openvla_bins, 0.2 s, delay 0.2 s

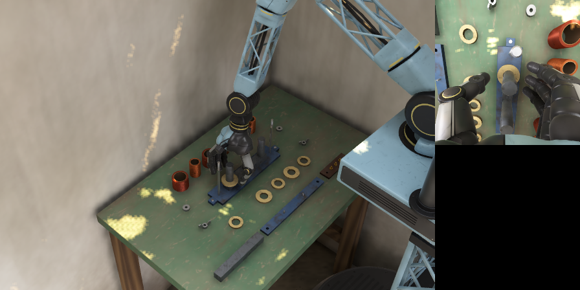R 44 90 1888, -12 81 57, -74 -46 49, 73, tips 0 -49 176, 30 47 178, 0 47 178, -30 47 178. Camera 2269, -1 -71 -70

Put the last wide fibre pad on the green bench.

128 130 129 128 128 128 124 128 128 128 128 128 128 128 128 128 128 128 128
